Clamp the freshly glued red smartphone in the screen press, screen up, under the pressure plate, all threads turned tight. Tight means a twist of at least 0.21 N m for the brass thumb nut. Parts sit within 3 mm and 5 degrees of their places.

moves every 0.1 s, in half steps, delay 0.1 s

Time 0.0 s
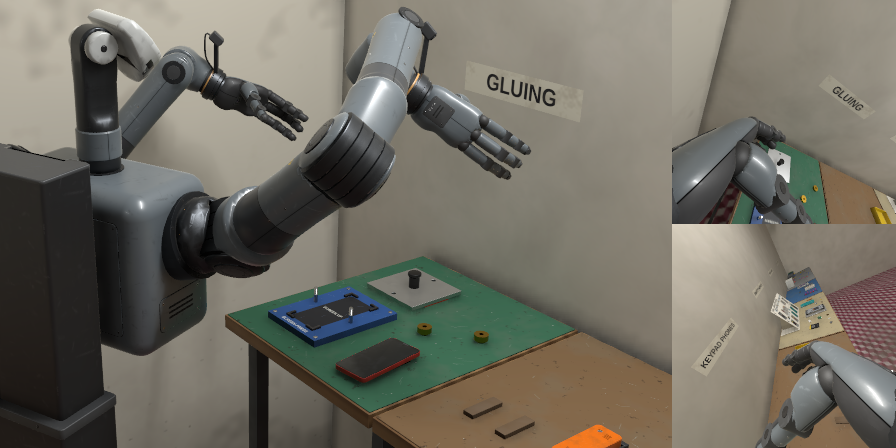C521 R561600623569549553548524415096t517487622i529606624m506607625r482607621e502584535 L474622718567539437444471422096t517513622i529394624m506393625r482393621e369661699

hold
Rm500498500
Rm500481499r501490501
Rm500456486r504458495
Ri500499500m500445464r505437468
Rm500459457r504449449
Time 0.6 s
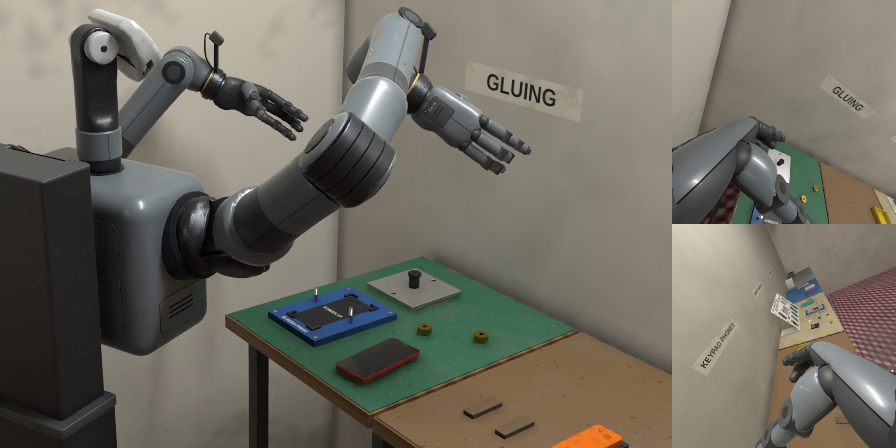C521 R561600623569549553548524415086t517487622i529606624m506573617r485577620e502584535 L474622718567539437444471422096t517513622i529394624m506393625r482393621e369661699

Rm500482469r501477454
hold
Rm500499494
Rm500500496r500500497
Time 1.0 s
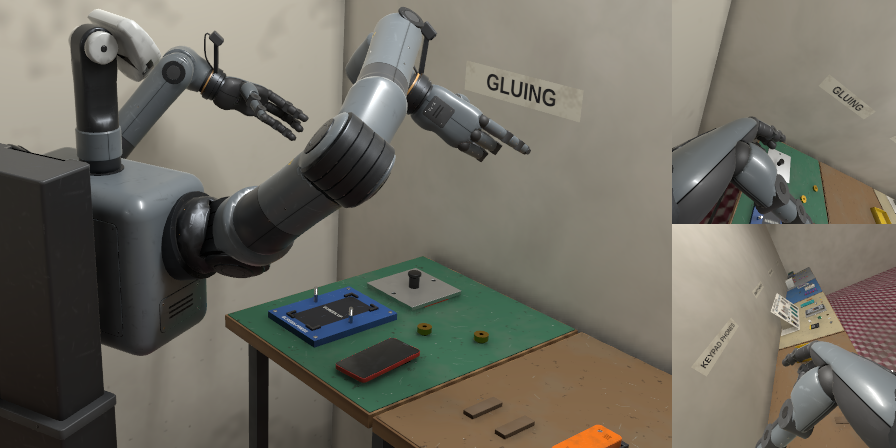C521 R561600623569549553548524415071t517487622i529605624m506544579r487540568e502584535 L474622718567539437444471422096t517513622i529394624m506393625r482393621e369661699

L500490500
L500476500
L500448500
L499420498
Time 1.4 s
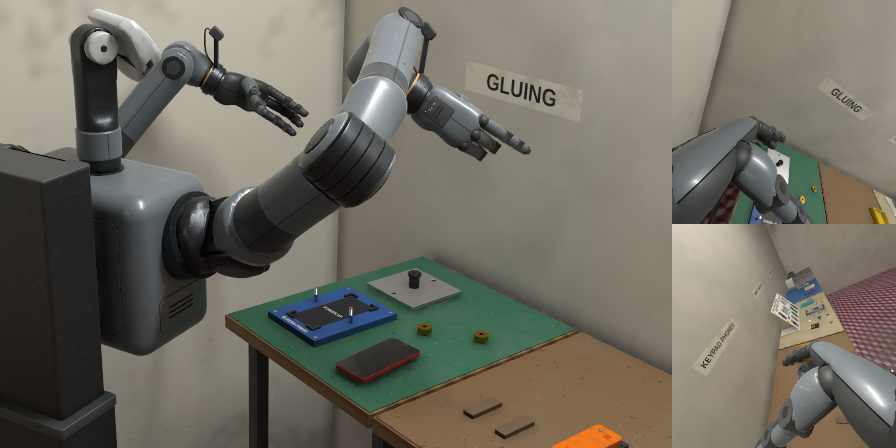C521 R561600623569549553548524415071t517487622i529605624m506544575r487540566e502584535 L474618718567538437444471422096t517513622i529394624m506393625r482393621e370660700

L499402498
L500398500
L500414500
L500442497
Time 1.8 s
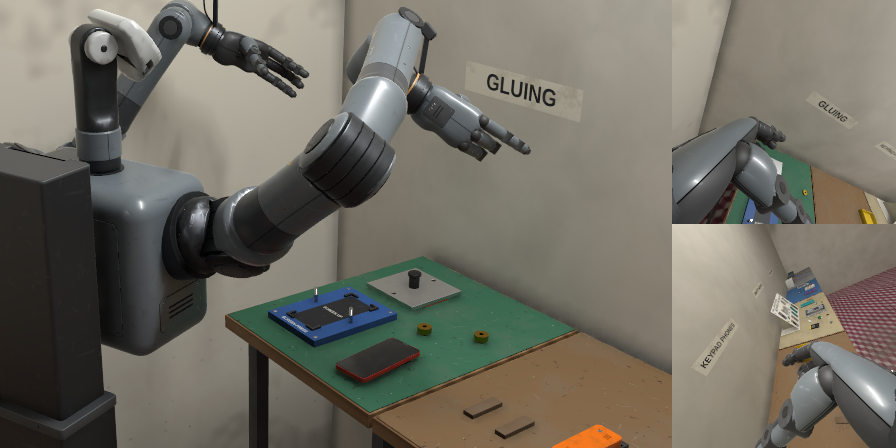C521 R561600623569549553548524415071t517487622i529605624m506544575r487540566e502584535 L474597718567539437444471423096t517513622i529394623m506393625r482393621e376646705

L500470500
hold
hold
hold
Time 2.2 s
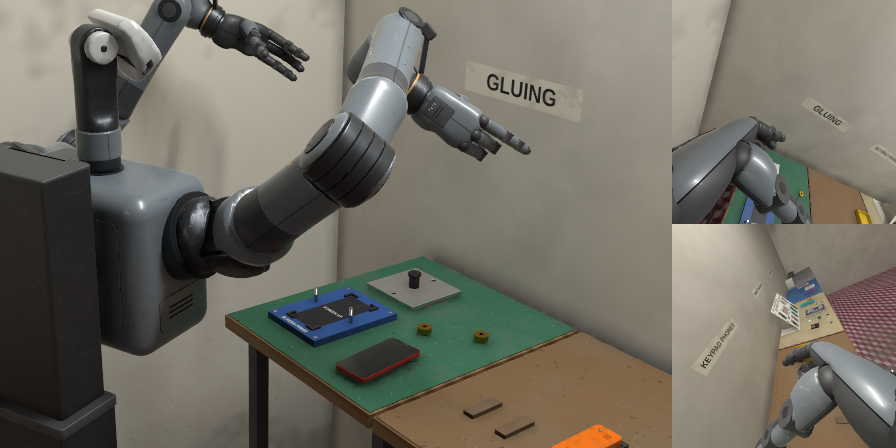C521 R561600623569549553548524415071t517487622i529605624m506544575r487540566e502584535 L474592718567539437444471423096t517513622i529394623m506393625r482393621e378640706

hold
R500502500
R503510500500500503500
R504528502501500507500e514512501
R507546505502500512500e525520502
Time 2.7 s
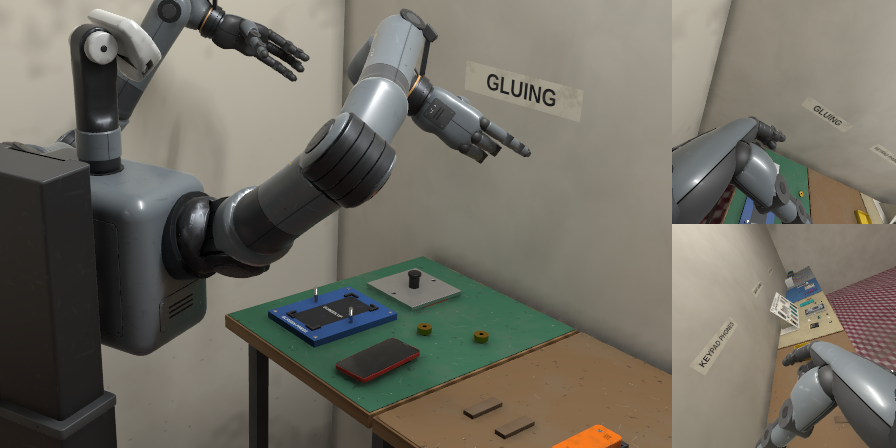C521 R561601623569550553547525415071t517487622i529605624m506544575r487540566e502584535 L474592718567539437444471422096t517513622i529394623m506393625r482393621e378641706

R508564509503502516500e534526506
R503582513502502521500e540530510
R494596521499498524500e545534517
R483608530496496527500e551538523
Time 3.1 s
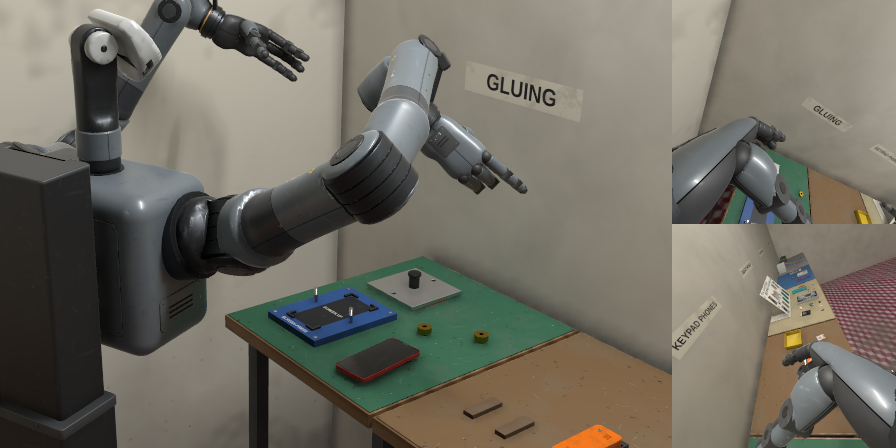C521 R562617626562558554543532416071t517487622i529605624m506544575r487540566e509589536 L474592718567539437444471422096t517513622i529394623m506393625r482393621e378641706

R473616536495496528500e554540533
R461620541492494528500e555540540
R444622542488490526500e553538550
R430620541485488523500e549536558
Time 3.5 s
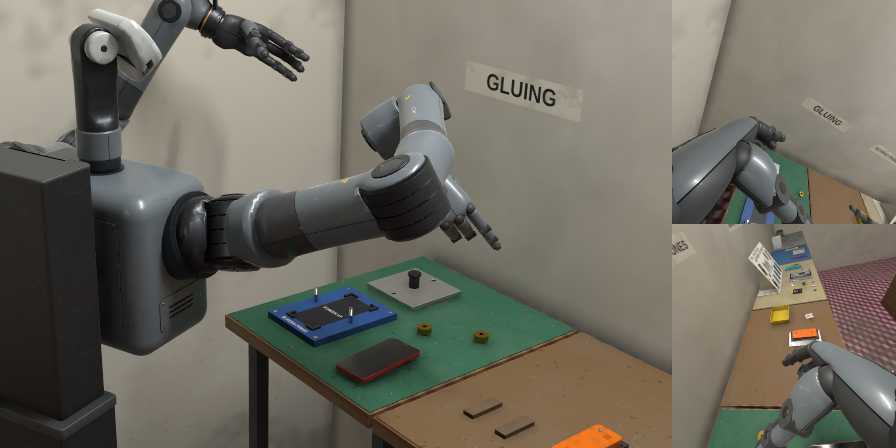C521 R555643634546571553539537416071t517487622i529605624m506544575r487540566e521598543 L474592718567539437444471422096t517513622i529394623m506393625r482393621e378641706

R422612535483486520500e544530565
R418602527479484515500e539522571
R418590517476484512500e532514575
R422582503475484508500e525512573
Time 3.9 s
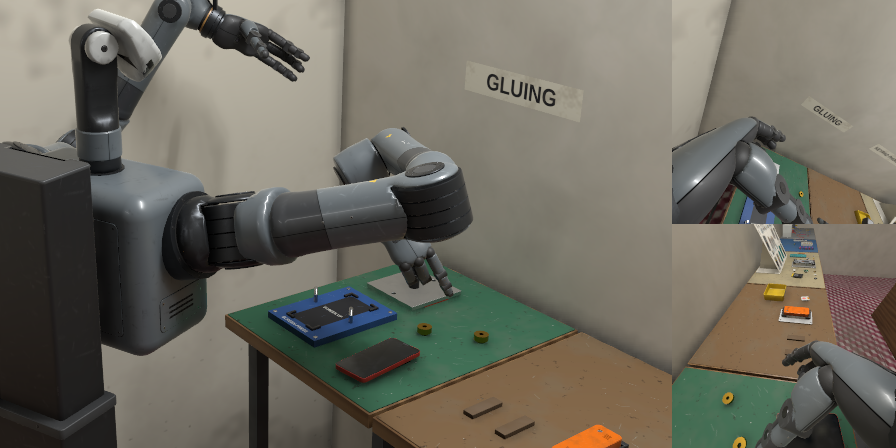C521 R537668641531584546544530415071t517487622i529605624m506544575r487540566e531604557 L474592718567539437444471422096t517513622i529394624m506393625r482393621e378640706

R430570494476484502500e518504571
R442560487476484499500e511496569
R453546482479486497500e505492561
R463536478481488496500e503492553
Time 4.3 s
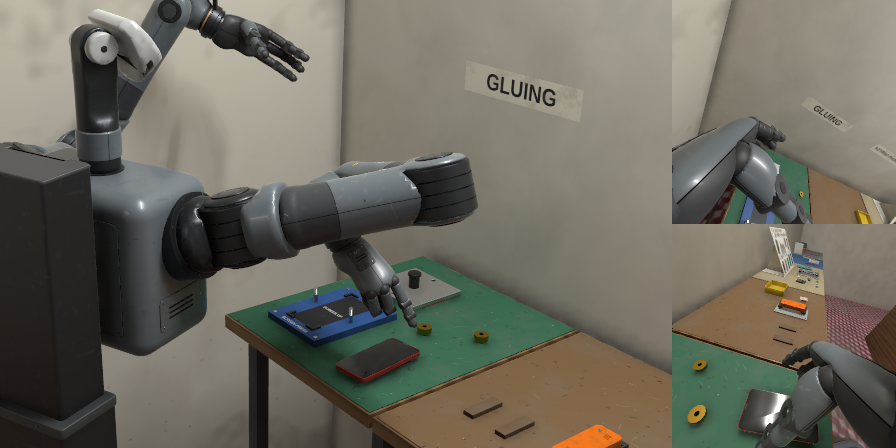C521 R523683639525591533554515417071t517487622i529605624m506544575r487540566e535606574 L474592718567539437444471422096t517513622i529394623m506393625r482393621e378641706

R472528479483490496500e501492544
R482520481488492495500e497492537
R490512485490494495500e496494527
R495506491495496497500e497496515
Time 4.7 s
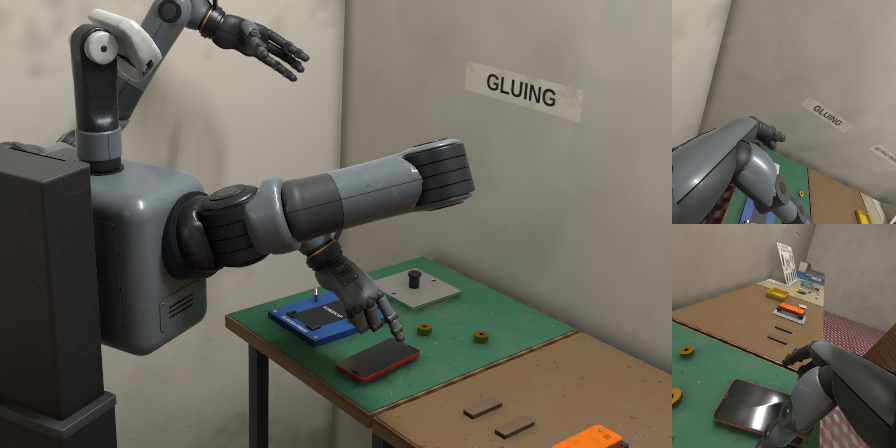C521 R517689635527593525560504420071t517487622i529605624m506544575r487540566e535604584 L474592718567539437444471422096t517513622i529394623m506393625r482393621e378641706

hold
R499500498
hold
hold
R498514501t500502500i499496501
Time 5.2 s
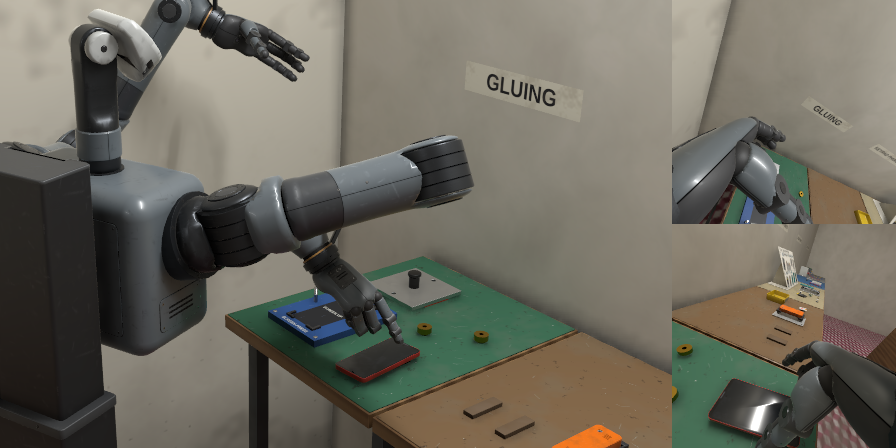C521 R517689634528593524561502421071t517487622i529605624m506544575r487540566e535603586 L474592718567539437444471423096t517513622i529394623m506393625r482393621e378641706

R500530503t500505501i499493501
R501542504t500507502 L500500500
R500548506t500507502i500494501m500500499
R498548501t500513503i499488502m500500497r500501498
